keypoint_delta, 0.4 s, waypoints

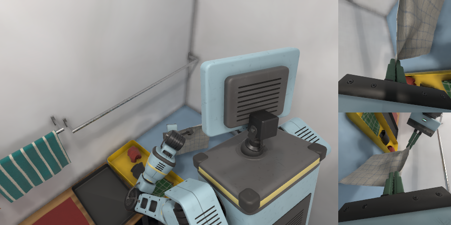R 232 857 780, -92 39 -5, -39 -92 -2, 2. L 25 853 724, -8 65 76, 7 76 -64, 2. Base. Camera 1099, 2 70 72, 100 -2 0

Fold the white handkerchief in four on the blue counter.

R499508511508513498502505498 L497512511501506493500500499 B500500500
